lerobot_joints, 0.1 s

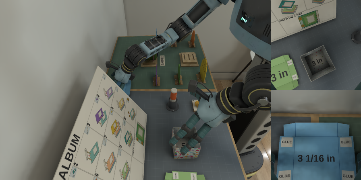R joints 35 16 -41 79 6 -76 143, 625 -169 16, 55 -16 -82, -28 -96 0, 112, tips 19 -78 124, 19 78 124, -19 78 124, -19 -78 124. L joints 9 53 -7 135 63 -82 93, 439 200 173, 44 -37 -82, -65 -76 0, 112, tips 19 94 113, 19 -93 114, -19 -93 114, -19 93 114. Torso joints 697. Base. Camera 612 460 600, -10 -70 -71, -97 22 -8
{"right_j1.pos": 35.5, "right_j2.pos": 16.2, "right_j3.pos": -41.1, "right_j4.pos": 79.2, "right_j5.pos": 6.3, "right_j6.pos": -75.8, "right_j7.pos": 143.1, "right_grip.pos": 100, "right_thumb_x.pos": 18.6, "right_thumb_y.pos": -77.7, "right_thumb_z.pos": 124.3, "right_index_x.pos": 18.6, "right_index_y.pos": 77.5, "right_index_z.pos": 124.2, "right_middle_x.pos": -18.6, "right_middle_y.pos": 77.9, "right_middle_z.pos": 124.2, "right_ring_x.pos": -18.6, "right_ring_y.pos": -78.0, "right_ring_z.pos": 124.1, "left_j1.pos": 8.9, "left_j2.pos": 53.5, "left_j3.pos": -6.9, "left_j4.pos": 135.1, "left_j5.pos": 62.7, "left_j6.pos": -82.2, "left_j7.pos": 93.1, "left_grip.pos": 100, "left_thumb_x.pos": 18.6, "left_thumb_y.pos": 94.5, "left_thumb_z.pos": 112.8, "left_index_x.pos": 18.6, "left_index_y.pos": -93.4, "left_index_z.pos": 113.6, "left_middle_x.pos": -18.6, "left_middle_y.pos": -93.4, "left_middle_z.pos": 113.6, "left_ring_x.pos": -18.6, "left_ring_y.pos": 93.3, "left_ring_z.pos": 113.6, "t1.pos": 697.3, "forward.pos": 0.0, "left.pos": 0.0, "turn_left.pos": 0.0}

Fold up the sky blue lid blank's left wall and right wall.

{"right_j1.pos": 35.4, "right_j2.pos": 16.3, "right_j3.pos": -41.1, "right_j4.pos": 79.3, "right_j5.pos": 6.3, "right_j6.pos": -75.8, "right_j7.pos": 143.1, "right_grip.pos": 100, "right_thumb_x.pos": 18.6, "right_thumb_y.pos": -74.7, "right_thumb_z.pos": 126.3, "right_index_x.pos": 18.6, "right_index_y.pos": 75.2, "right_index_z.pos": 126.1, "right_middle_x.pos": -18.6, "right_middle_y.pos": 74.8, "right_middle_z.pos": 126.2, "right_ring_x.pos": -18.6, "right_ring_y.pos": -74.4, "right_ring_z.pos": 126.2, "left_j1.pos": 9.0, "left_j2.pos": 53.4, "left_j3.pos": -7.0, "left_j4.pos": 135.0, "left_j5.pos": 62.7, "left_j6.pos": -82.2, "left_j7.pos": 93.1, "left_grip.pos": 100, "left_thumb_x.pos": 18.6, "left_thumb_y.pos": 94.3, "left_thumb_z.pos": 113.0, "left_index_x.pos": 18.6, "left_index_y.pos": -93.9, "left_index_z.pos": 113.2, "left_middle_x.pos": -18.6, "left_middle_y.pos": -93.9, "left_middle_z.pos": 113.2, "left_ring_x.pos": -18.6, "left_ring_y.pos": 93.8, "left_ring_z.pos": 113.2, "t1.pos": 697.2, "forward.pos": 0.0, "left.pos": 0.2, "turn_left.pos": 0.0}
